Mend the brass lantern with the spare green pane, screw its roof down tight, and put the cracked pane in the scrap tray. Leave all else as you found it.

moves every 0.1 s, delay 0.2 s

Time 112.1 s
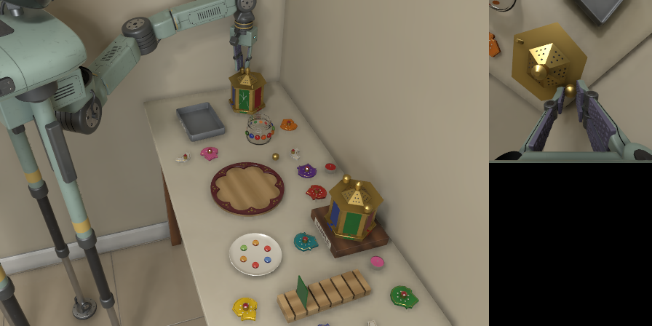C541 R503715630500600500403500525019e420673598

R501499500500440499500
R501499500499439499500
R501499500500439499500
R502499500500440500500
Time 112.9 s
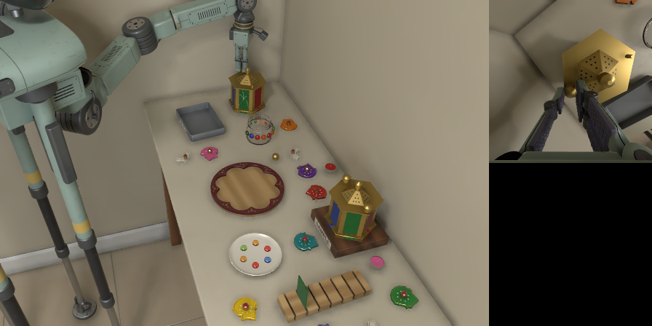C541 R502715630499600499497499400019e420672597

R501499500501439500500
R501499501500439500500e501502500
R501499501500439500500
R501499501501439500500
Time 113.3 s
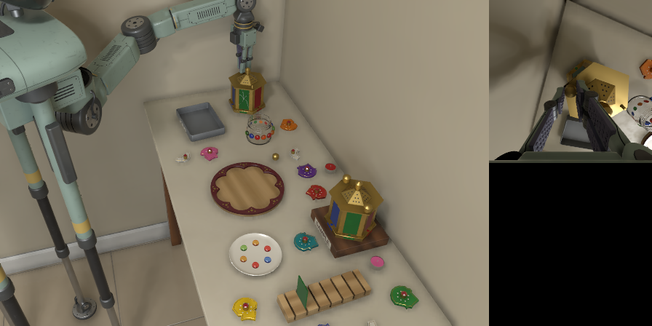C541 R502715629500600499577500436019e420672597

R501499501501439500500
R501499501500440500500
R499500501499437497500
R498499501498438496500
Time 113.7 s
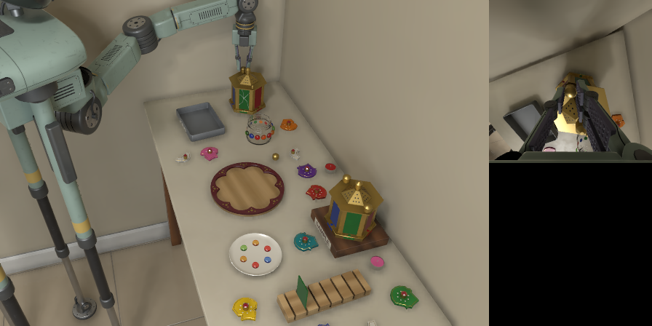C541 R504715629497600502598502519019e422671597

R497499501498438497500
R498499501498438497500
R497499500499444499500
R497499500499464500500
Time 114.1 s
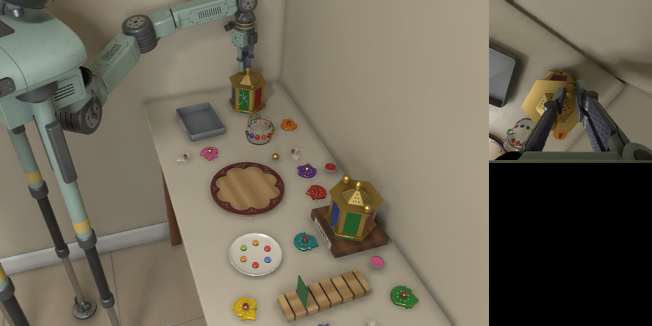C541 R503715629500600500546500589019e420670597

R498499500500487501500
hold
hold
R498499499499500500510
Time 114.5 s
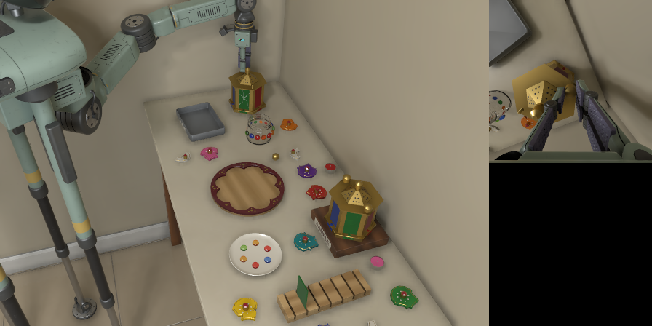C541 R503715630501600500515500599019e420670597

R498499499499500500507
hold
hold
R500501501500504501500
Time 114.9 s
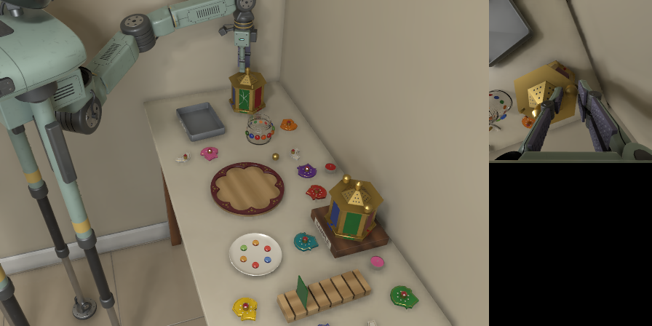C541 R503715629501600499515500599026e419670597

R500500501501524500500
R500500500501544500500
R499500500500553500500
R500500500500555500500
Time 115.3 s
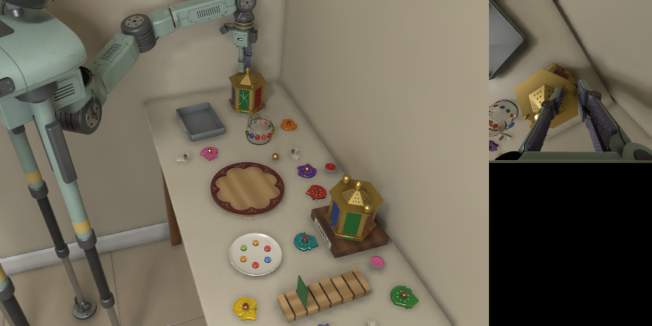C541 R503715630500600500547500588026e420670597

R500500500500556500500
R499500503499557501500
R499501504498557501500
R499502503498556501500
